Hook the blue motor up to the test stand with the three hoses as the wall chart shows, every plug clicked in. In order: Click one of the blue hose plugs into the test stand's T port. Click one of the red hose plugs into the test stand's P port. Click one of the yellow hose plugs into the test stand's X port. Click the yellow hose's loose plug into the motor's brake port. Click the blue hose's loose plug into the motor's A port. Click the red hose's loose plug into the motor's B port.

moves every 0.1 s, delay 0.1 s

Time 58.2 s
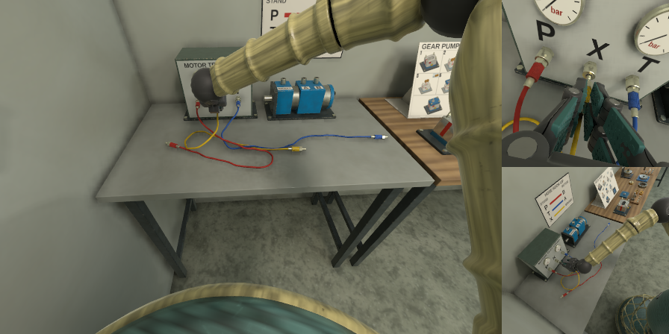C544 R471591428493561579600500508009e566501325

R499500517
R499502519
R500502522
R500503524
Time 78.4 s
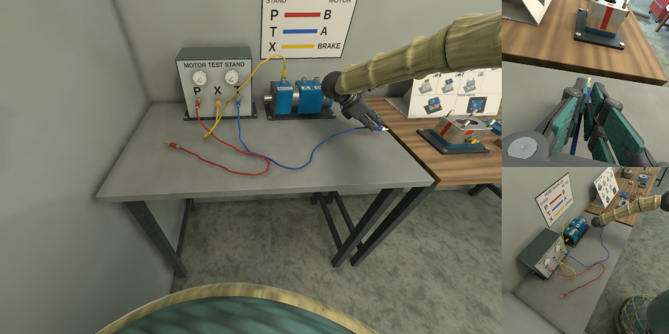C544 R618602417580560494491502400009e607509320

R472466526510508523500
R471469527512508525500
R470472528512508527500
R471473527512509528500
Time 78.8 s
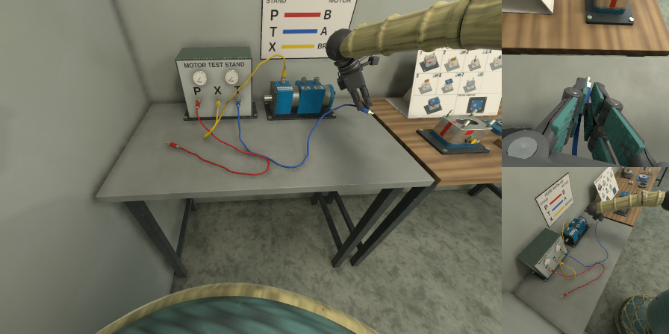C544 R605587428556582496478510403009e609509318

R471474527512509528500
R470474527513509527500
R470475526513509527500
R470477525512509527500
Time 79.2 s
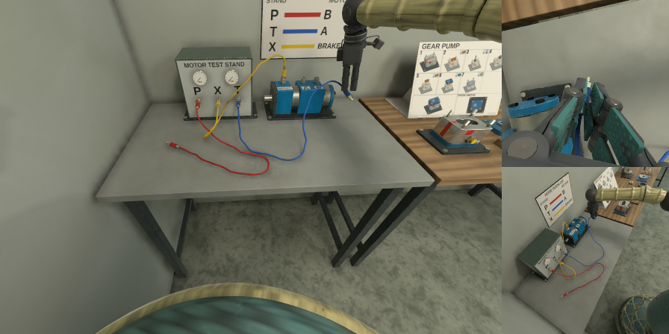C544 R592576439519598507460514409009e613514319

R470478526512509528500
R470479526512509528500
R469480527512509527500
R468483527511508525500
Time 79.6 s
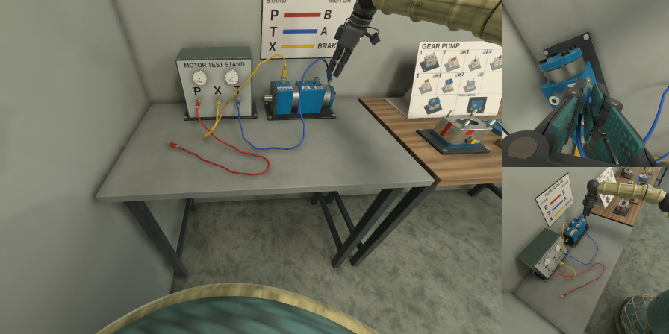C544 R579566450482596523444510418009e618519320

R469488529509507519500
R472494529506505512500
R479501523503502506500
R488507514
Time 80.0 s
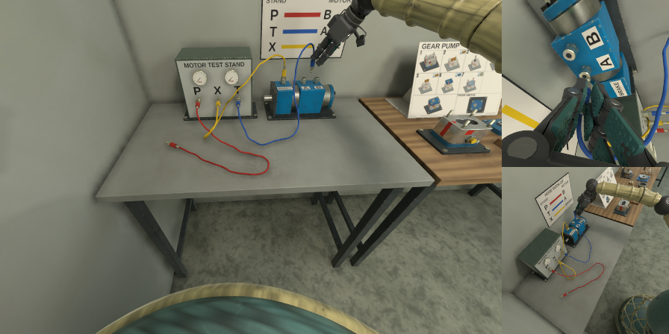C544 R566560463460584537434502425009e616526324

R497505506
hold
hold
R499500500
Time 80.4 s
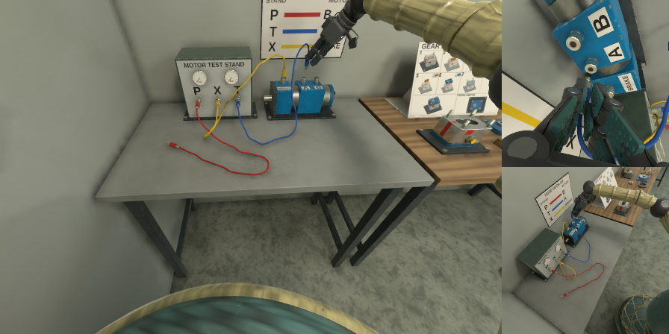C544 R563562466459583538434502425009e613528327

R500501500
R500504500501500501500
R500507499
R500511499501500502500
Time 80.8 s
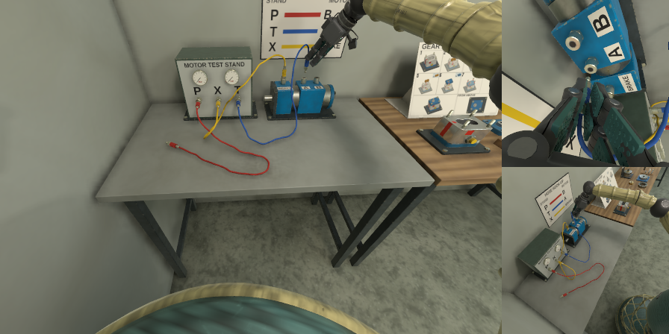C544 R563563466458582539434502425009e614529327

R499513499
R499514500
R499513501
R499514500
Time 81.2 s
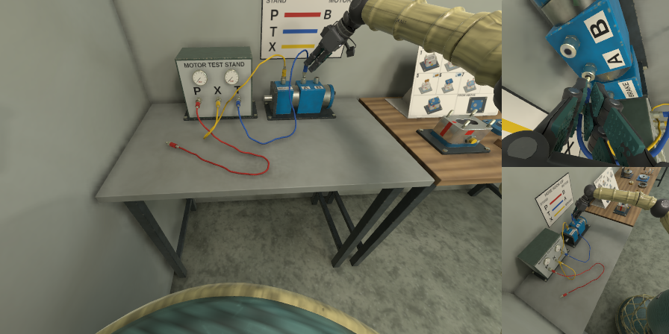C544 R563569466457581539434501425009e617531326

R498517501
R498519501
R498523502
R498524503
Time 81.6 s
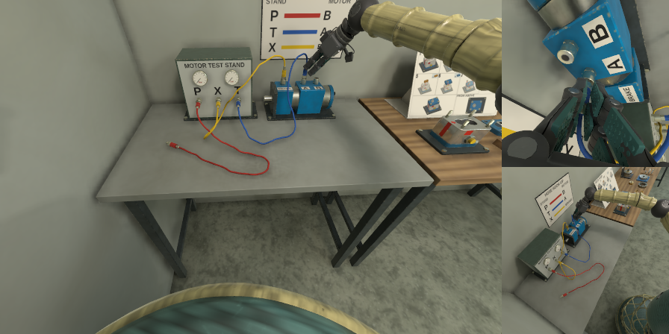C544 R563572467456580541434502425009e619533327

R498524503
hold
hold
R499518502
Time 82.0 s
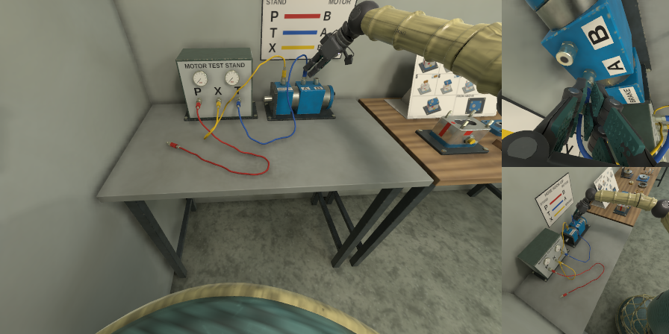C544 R563572467455579542433502425009e620534327

R499511501
R500503500
R499495500
R499494500
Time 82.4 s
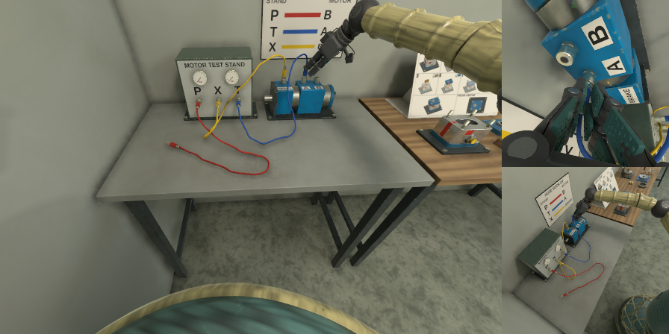C544 R563572466456580541434502425009e619533326

R499494500
hold
hold
R500499499500500500500
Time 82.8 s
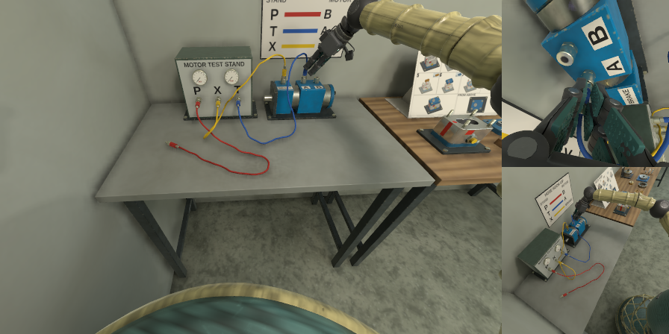C544 R563572466458582538434501425009e616532327

hold
hold
hold
hold
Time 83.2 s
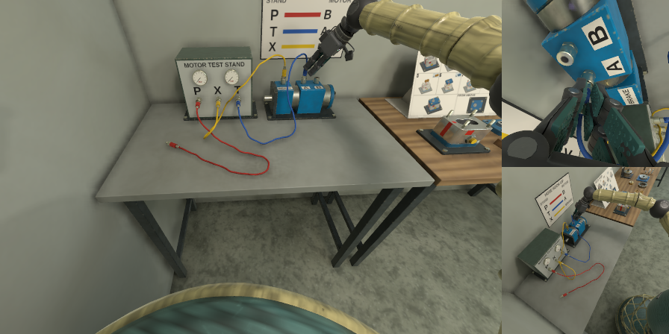C544 R563572466458582538434501425009e616532327

hold
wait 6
R500499500500500500517
hold
hold
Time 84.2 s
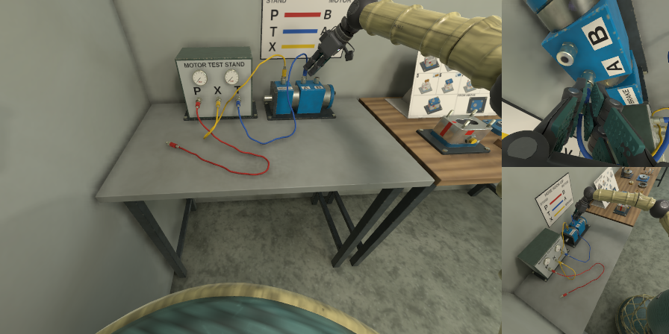C544 R563572466458582538434501425013e616532327

hold
R500500499
R501493496501500501500
R503485492502500501500
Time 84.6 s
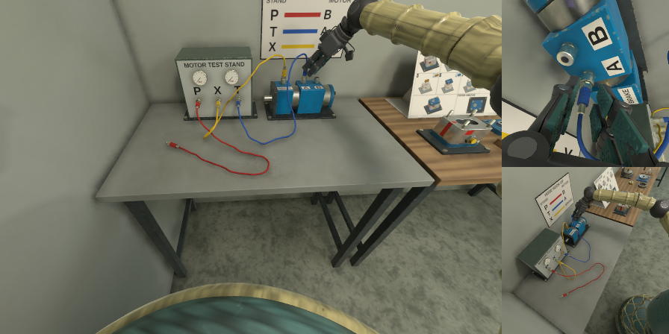C544 R563571466458582538434501425026e616532327

R503477481503499500500
R499473469504496498504
R491476459509490495500
R482483454515484492510
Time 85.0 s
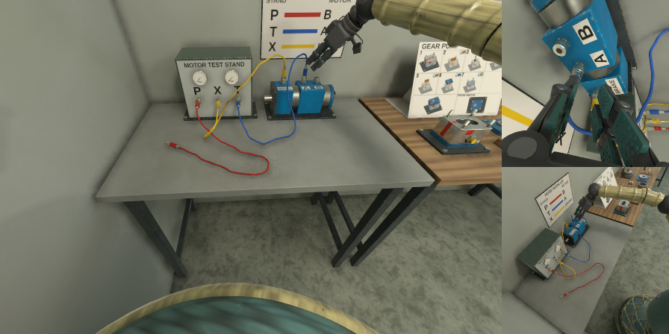C544 R564562456457580542437507422030e624526320

R474491452518479490500
R470496452520477488508
R468500454522476488500
R467502455522476488503
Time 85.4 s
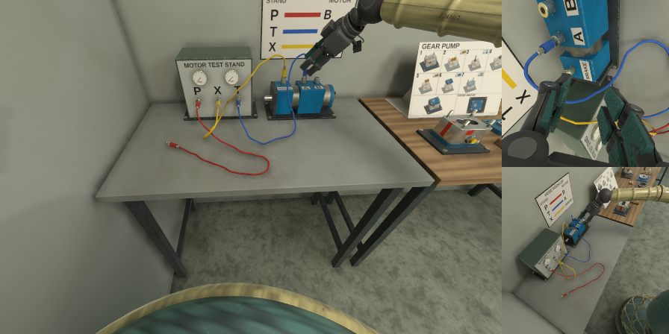C544 R552558436455574551466539414046e639519304

R466504456521476488500
R464505458521475487500
R463506459522475487500
R463507460522476488500
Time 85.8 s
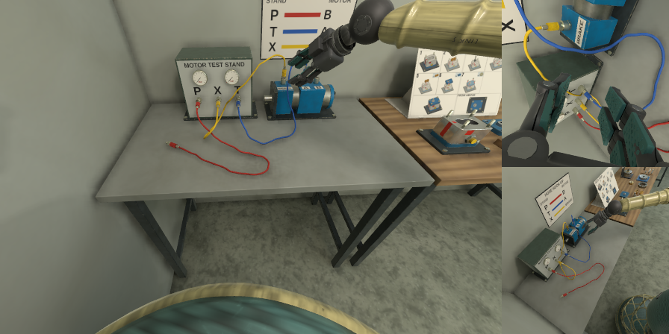C544 R538560417449565556506568427050e647519295

R461508463521476488500e508509497
R459510465521476488500
R458511468522476488500
R456511470522476488500
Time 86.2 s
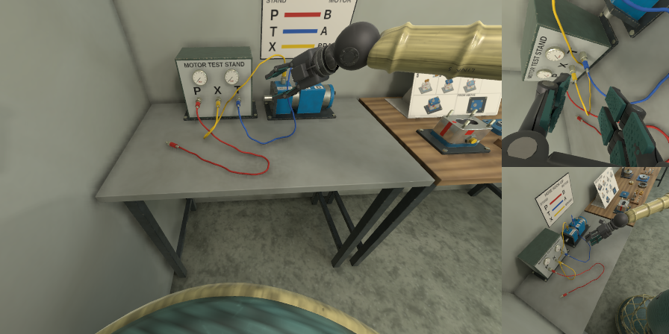C544 R521563400440556556541583461050e650521293

R454512473521476488500
R452514476521476488500
R451516479521476488500
R450516483522476489500
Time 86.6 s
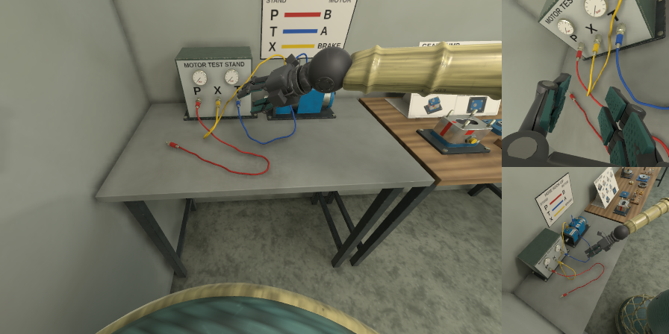C544 R501568389430550550562578508050e646522299

R449517488522476489500
R449518493521477488500
R448519496522477488500
R447520500522476488500
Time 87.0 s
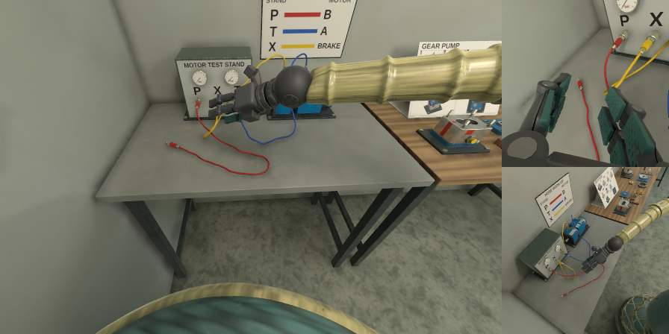C544 R479576384422549540563557553050e634524311

R449521503522476488500
R450523505522477488500
R451525507521478489500
R453527510520479489500
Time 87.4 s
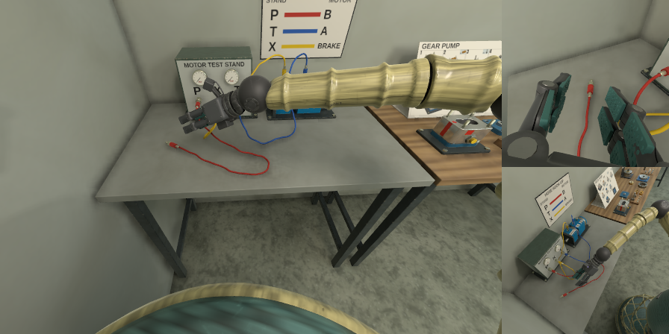C544 R456586385419552528545523586050e617533327

R460529515516483492500
R469528518511489495500
R482523516506495497500
R492515513
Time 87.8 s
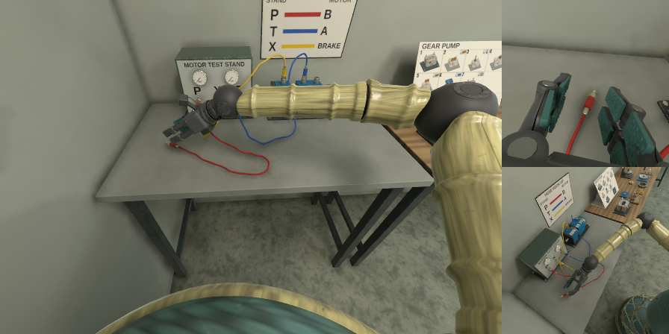C544 R440598391419556520525501597050e601550339

R499507507
R501502503
hold
hold
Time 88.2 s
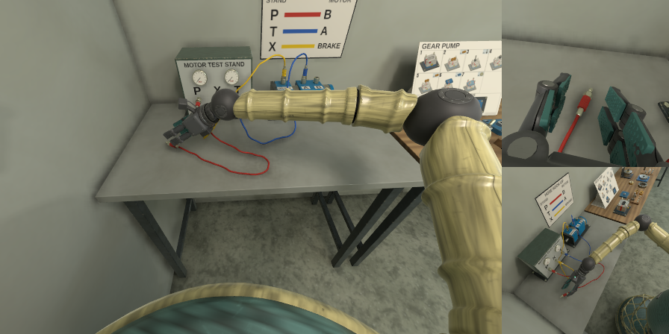C544 R439601394420556521525500597050e598554341

R498503501500504500496
R496507502500507500486
R493510503500510500500e486473498
R492514504500512500491e485486501
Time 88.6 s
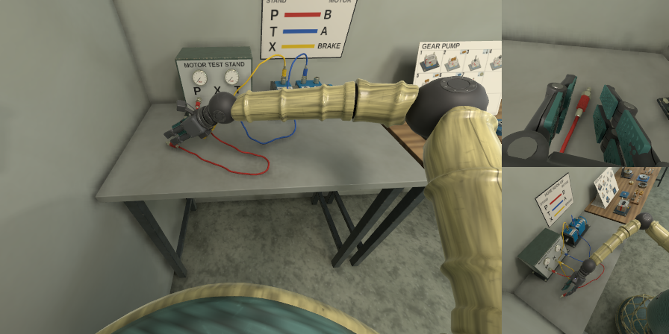C544 R438603395421556526532500595036e596548341

R493515504500512500500e490504504
R495516502500509500500e494518506
R497514502500506501500e498519505
R499510501e499513503
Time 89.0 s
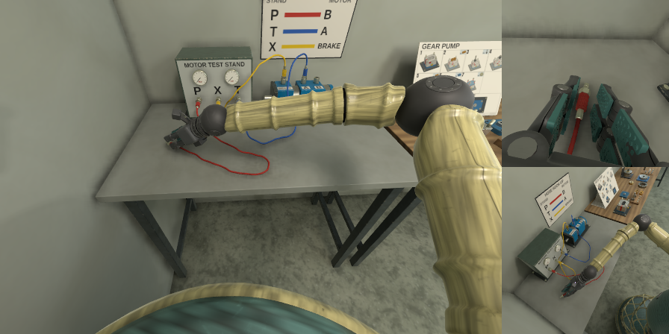C544 R435609396426556538546500589026e591548342

R500505500500501500500e499508502
R500502500500500500497
R500500500500500500500
R500499500500500500474
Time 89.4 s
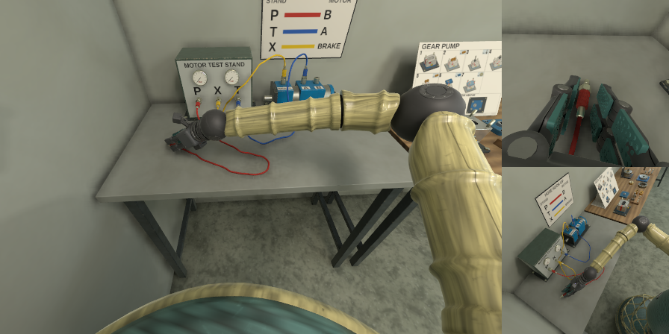C544 R435612396426555539547500588024e591552343

R500499500
hold
hold
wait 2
R502493500
